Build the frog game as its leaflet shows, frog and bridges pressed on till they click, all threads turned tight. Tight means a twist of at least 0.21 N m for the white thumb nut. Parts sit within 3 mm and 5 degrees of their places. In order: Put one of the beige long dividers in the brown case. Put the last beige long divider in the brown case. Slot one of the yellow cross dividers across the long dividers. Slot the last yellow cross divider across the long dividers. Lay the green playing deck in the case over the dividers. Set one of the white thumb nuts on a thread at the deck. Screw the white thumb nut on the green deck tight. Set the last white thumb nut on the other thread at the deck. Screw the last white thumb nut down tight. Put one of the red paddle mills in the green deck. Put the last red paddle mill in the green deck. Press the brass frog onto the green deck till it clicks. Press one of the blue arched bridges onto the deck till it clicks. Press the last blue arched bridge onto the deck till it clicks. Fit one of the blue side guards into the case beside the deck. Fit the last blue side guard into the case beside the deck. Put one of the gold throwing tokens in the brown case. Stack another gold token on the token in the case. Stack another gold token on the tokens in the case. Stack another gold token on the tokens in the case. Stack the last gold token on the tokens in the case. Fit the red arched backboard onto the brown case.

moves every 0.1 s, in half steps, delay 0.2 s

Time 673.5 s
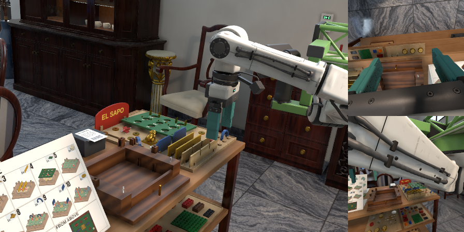C521 R536597480500600500455500411094e608556444

hold
R500494500
R500482500e500482500
R500466500e500466500
R502454501e500456500
R502448501e499454502
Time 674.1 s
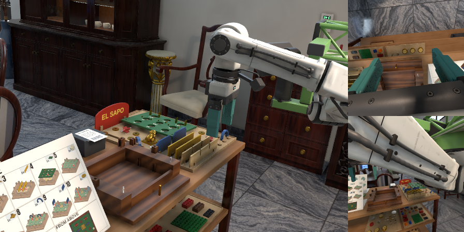C521 R536592480500600500455500411094e608552444

R500450500e499456502
R500460500e500460500
R500460500e500460500
R500460500e500460500
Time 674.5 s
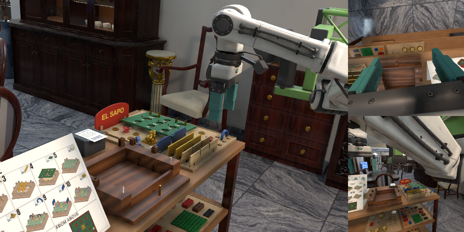C521 R536582480500600500455500411094e608543444

R500464500e500462500
R500474500e501468498
Re501480498
hold
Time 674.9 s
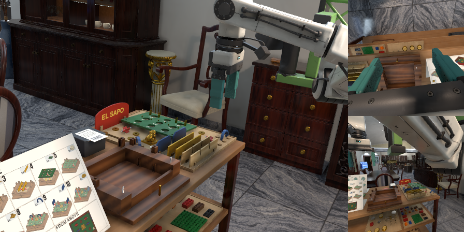C521 R536575480500600500455500411094e608535444

hold
hold
hold
hold
hold
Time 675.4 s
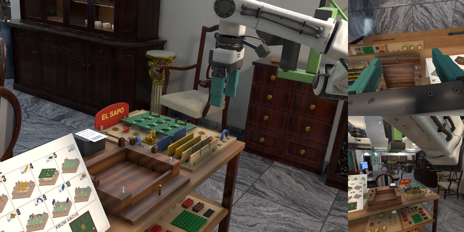C521 R536575480500600500455500411094e608534444

R499498502
R498498503501500503500
R494498506e495510497
R494498506501498503500e493512496
R492496509501498505500e495512497
R491496511500500507500e495512497
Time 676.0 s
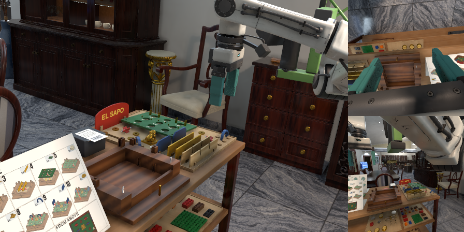C521 R535574481499600501455500411094e607536443

R489496512500500507500e493514496
R489496512502498508500e490516497
R488494514504496509500e490518497
R485494514504496509500e489520496
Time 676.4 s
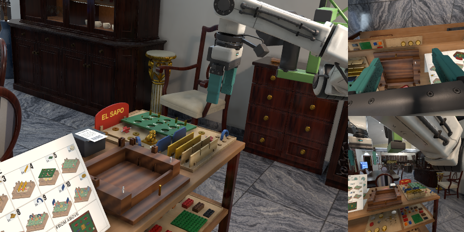C521 R533574483494600501456499410094e605539443

R484492516503498511500e486522496
R483490518505498512500e486524496
R482490520506496513500e486526496
R482488520506494513500e483528497
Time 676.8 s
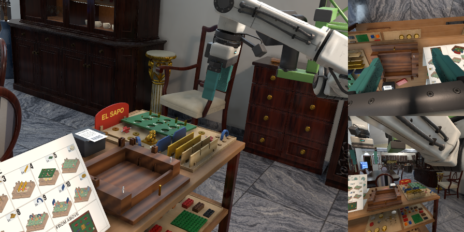C521 R530572487486599504458498409094e603543442

R481488521505494515500e483530497
R481486521507494516500e483532497
R479484520509492517500e483536497
R479482520511490518500e479538500
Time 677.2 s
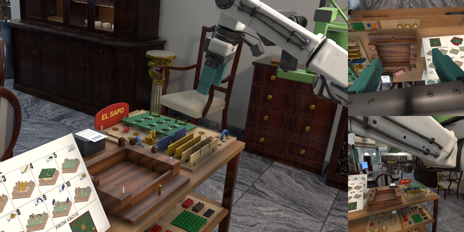C521 R526570491476597508462498408094e599550442

R478482522513490517500e479542500
R479480520515490518500e481542501
R479478520517488519500e480542502
R480474519519486520500e479544504
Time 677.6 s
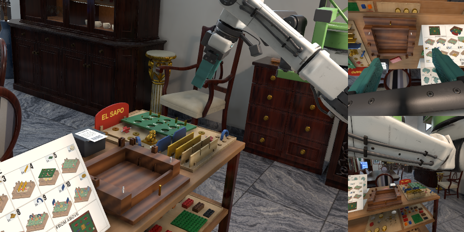C521 R521566496463592515469503405094e594558442

R481474517519486520500e475550507
R481474512521484519500
R481472510524482518500e479552509
R483470506526482519500e474560513
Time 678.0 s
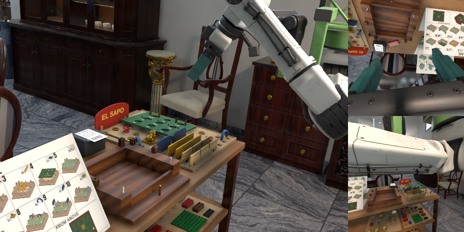C521 R517561500449583523478512403094e590568443

R484472504528480519500e475560516
R487472499531478518500e479562516
R485474494534478517500e475562523
R485474489537476516500e476564526
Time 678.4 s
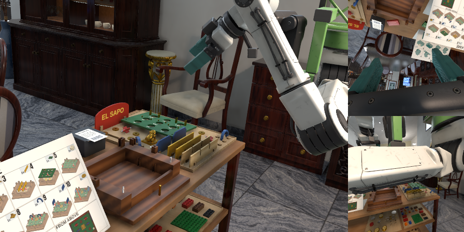C521 R513555501435569530489531405094e585580446

R488476484539474516500e481564526
R491480476540474514500e484566528
R490486469543472513500e487566531
R491490463547470511500e487566534
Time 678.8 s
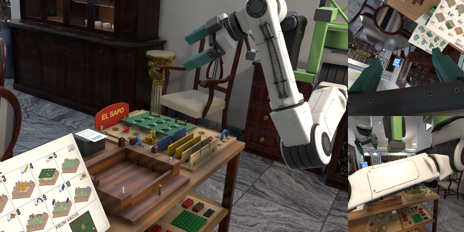C521 R510549498422552534501556417094e581594452

R495496456550470510500e490570538
R497504450551470508500e492570542
R498514443552468507500e496570546
R501522438554466506500e498570552
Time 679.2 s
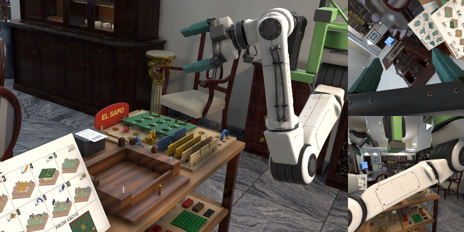C521 R508548489411534531512582444094e579609460

R505530436557466505500e499570555
R507536439555470504500e499566557
R508534447552474507500e498558559
R507526460543482509500e494550559
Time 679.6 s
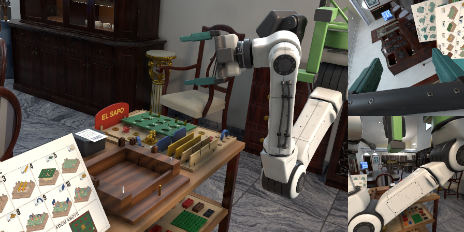C521 R508553476404521520518597486094e579624472

R505510480533492514500e483536557
R501486505520504521500e471522555
R500464528510514527500e462508550
R498444543500522532500e454496548
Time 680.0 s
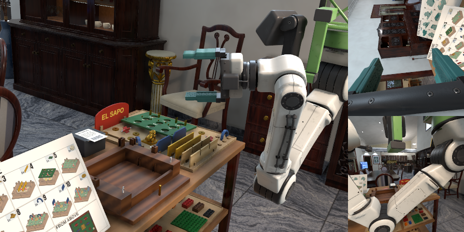C521 R510557469401508515511598517094e576632484

R502428552494526538500e447486548
R509422556493526544500e447482552
R517420556493526549500e447482557
R524424551494526550500e449478561
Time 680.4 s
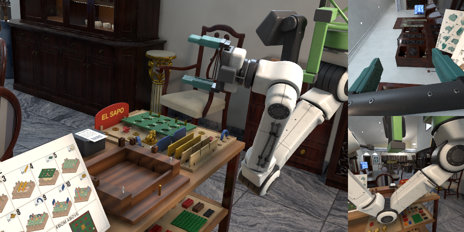C521 R510545478407483532488598518094e565629495

R528428544499524550500e451476566
R533436535504520553500e455478571
R535444527509518553500e458480577
R538452517514516552500e462476582
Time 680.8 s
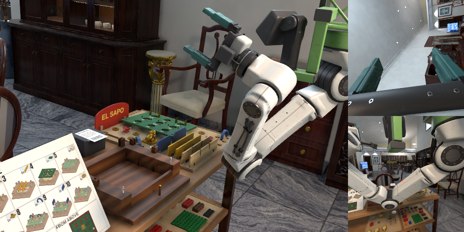C521 R516529489426452548456587521094e555625509

R539462509517514551500e469474586
R537476500522512550500e475476592
R533488491528510548500e480476595
R525502484534506545500e487476599
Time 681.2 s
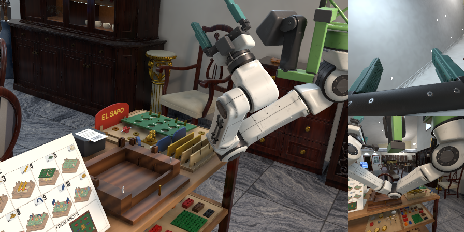C521 R524519491456423547430562536094e548619527

R519516479539506541500e494474603
R511532476544504537500e500472604
R502544469551502532500e506468605
R492554458560500523500e511458610
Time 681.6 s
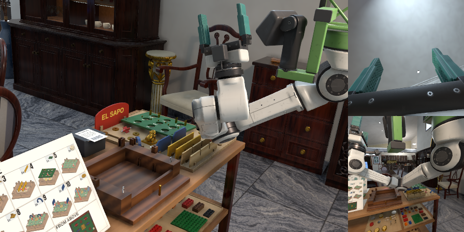C521 R529521487486404524419525552094e548614549

R480558438575496513500e511438610
R473554418585494500500
R477542404584496490500
R488536396580498486500
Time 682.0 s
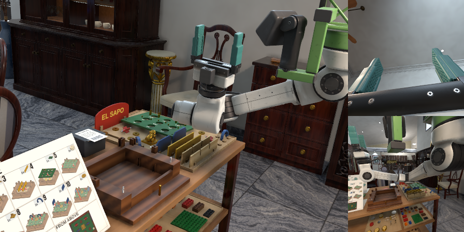C521 R526534476499403475416487553094e550602571

R502538395578498485500
R517548399575498486500e486388520
R528562408577498487500e489386507
R537574420578498485500
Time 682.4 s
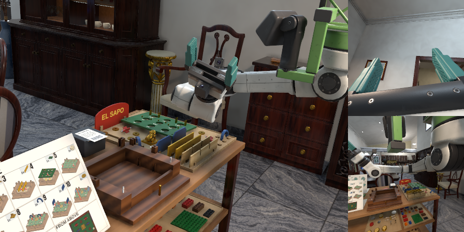C521 R524543455490433426413470539094e548580579

R549580438578496480500e498386492
R560572456570492471500e501384487
R562546473548490461500e502414485
R557510482525492452500e501448487
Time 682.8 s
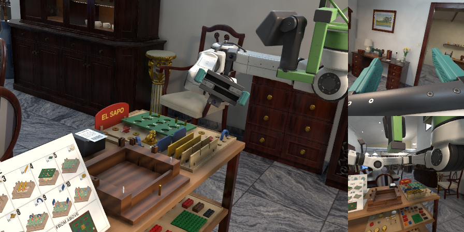C521 R531559439486485402407468518094e547557578

R545478482508496447500e498470487
R531456483494498441500e496484486
R513446485485502438500e494496490
R501442487482506439500e493506489
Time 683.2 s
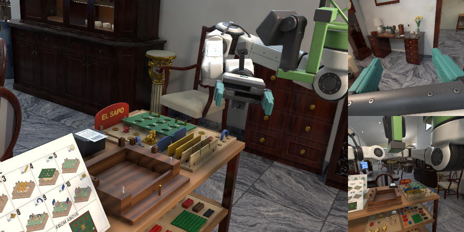C521 R542560435490504401401503510094e547548575

R488446489480508438500e492512491
R477452492480510438500e493510489
R469462494483512437500e493510492
R465474493487514437500e493512489
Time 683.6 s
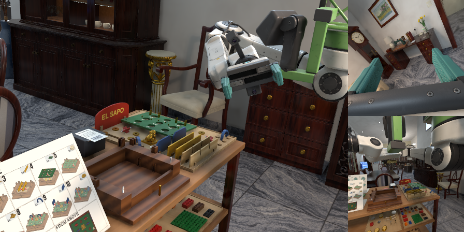C521 R541548432485496401413549511094e545549573

R460486493489514438500e492512491
R457500494494516439500e493508489
R458512497495516440500e493508492
R462524499497516441500e494510490
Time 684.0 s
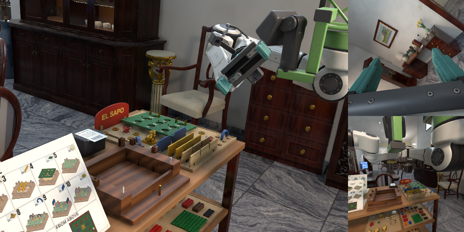C521 R533543431473495404446583511094e544551571

R464536498502516441500e494508490
R470548499504516440500e494508490
R477558500508516442500e494506490
R483566502511516444500e494506490
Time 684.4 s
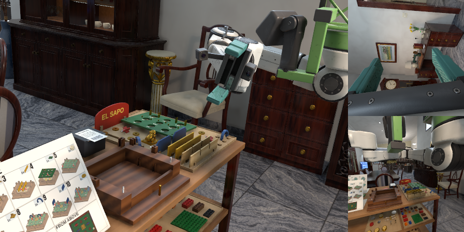C521 R524550430463509407489599513094e542554569

R494572503513516445500e494504490
R502576508516514447500e496504491
R508576514519512451500e498502496
R515576522521510455500e500502500
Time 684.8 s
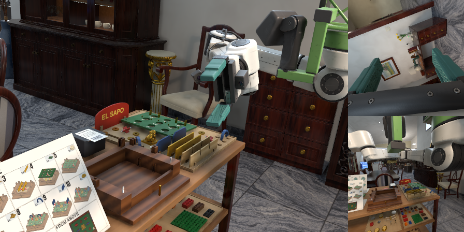C521 R522565431461531413533593519094e541556567

R521572533525508461500e503496506
R520564546528504472500e508494518
R514552564529498482500e517488535
R504540585530492492500e529480554
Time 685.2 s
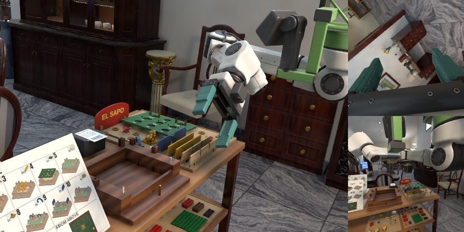C521 R525581437469555423561574528094e542556568

R487528608530490504500e543474571
R472520618526492510500e554472579
R464518622524498511500
R461522625522504506500
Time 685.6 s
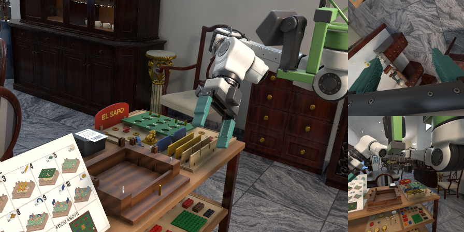C521 R525589457475572435562564546094e551552583

R460528629521510500500e567476568
R466534632519516495500e568478562
R473538635518520492500e572478560
R481540637518524489500e573480553
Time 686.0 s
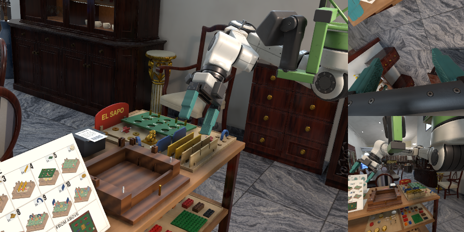C521 R517594485470580448562558553094e566547598

R490540637515526486500e577480551
R500538636513526485500e576480544
R509538632513528485500e577480539
R519536628512528484500e574480531
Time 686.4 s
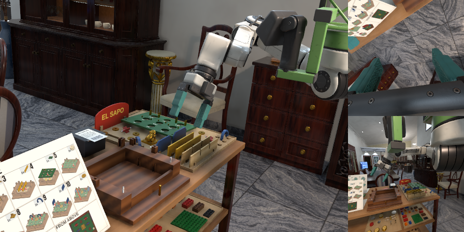C521 R515603514470588462576546546094e583543608

R528534624509526484500e576482528
R535530619507524483500e577482523
R541528613507524483500e574486519
R544526608506524485500e572488516
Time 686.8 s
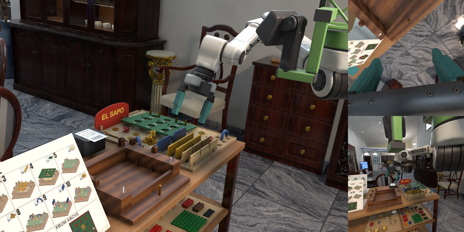C521 R520611542475593474589533533094e600540614

R549526604506524485500e571490513
R551524596505524487500e568492509
R554522591504522486500e567496508
R553520588503522488500e568498507
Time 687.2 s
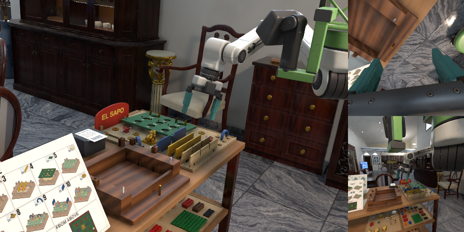C521 R531617565482597482596521517094e616538617

R553522584503522490500e564506505
R555522578503520490500e563510504
R554520575503518490500e563514504
R553520572504518493500e559518502
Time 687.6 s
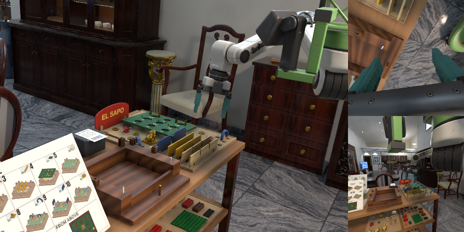C521 R543622583487598486599513501094e630539618

R552522569504518493500e557520501
R551522564503516495500e554522499
R551522559505516496500e553524496
R550522557505516496500e553528496
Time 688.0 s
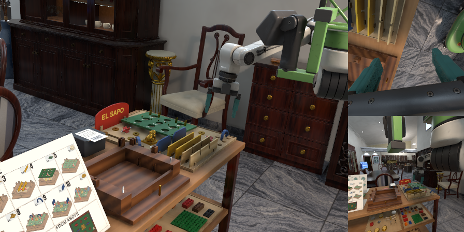C521 R555626599491599489599508488094e643544618

R548522553505514496500e549530496
R547520550505514496500e545526494
R548520546505512496500e546526492
R546520540502512497500e540524491
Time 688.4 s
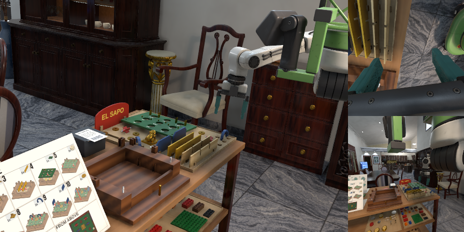C521 R566631610493599493597505477094e654550616

R545520538503512495500e537528491
R542518536505512496500e533526491
R539516532504510498500e534522489
R538516526504510498500e529522489
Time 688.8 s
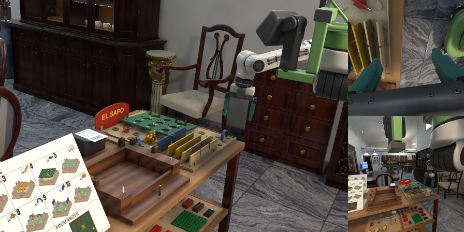C521 R576636619496600496595503468094e663555614

R537514524502508497500e529522489
R535514520502508497500e527520490
R530512520504508498500e527516490
R528512516502508497500e521514491
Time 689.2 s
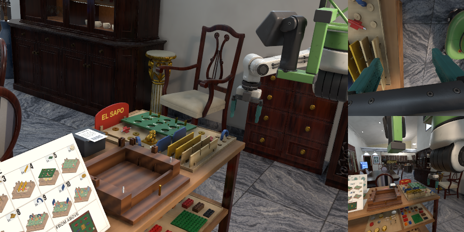C521 R584639625497600498592502462094e669560611

R524510514501506498500e517514491
R521508512501504498500e518512492
R520504509501504498500e511508493
R517504507501504498500e510508494
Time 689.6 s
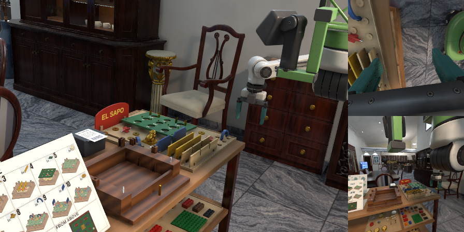C521 R590642628499600499590501457094e673563609

R511506504
R509500505503502499500
hold
R502500501
